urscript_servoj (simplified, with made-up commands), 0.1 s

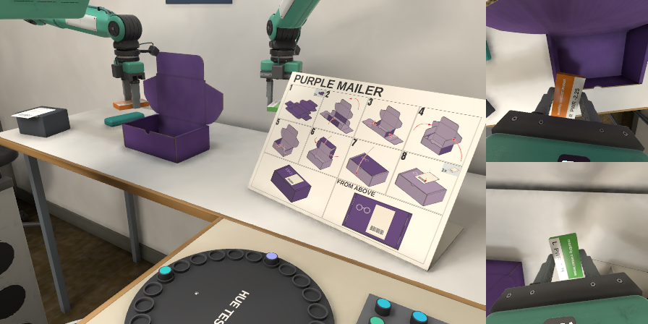R joints 88 44 -122 90 88 -57 37, 602 -304 150, 0 0 -100, 17 -99 0, 49. L joints 61 33 -97 118 57 -83 68, 398 85 143, -1 1 -100, -36 -93 0, 49. Torso joints 883. Base. Camera -361 -737 398, 80 46 -38, 50 -86 1
right: servoj([1.5396, 0.7645, -2.1279, 1.5653, 1.5424, -0.9868, 0.6477])
right: rq_move(142)
left: servoj([1.0597, 0.5720, -1.6885, 2.0615, 1.0021, -1.4476, 1.1827])
left: rq_move(141)
set_torso([0.883])
set_base([0.000, 0.000, 0.0000])

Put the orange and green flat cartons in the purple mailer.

right: servoj([1.5421, 0.7757, -2.1305, 1.6379, 1.4978, -0.9895, 0.8961])
right: rq_move(147)
left: servoj([1.0394, 0.5192, -1.6513, 2.0007, 0.9953, -1.4658, 1.3108])
left: rq_move(145)
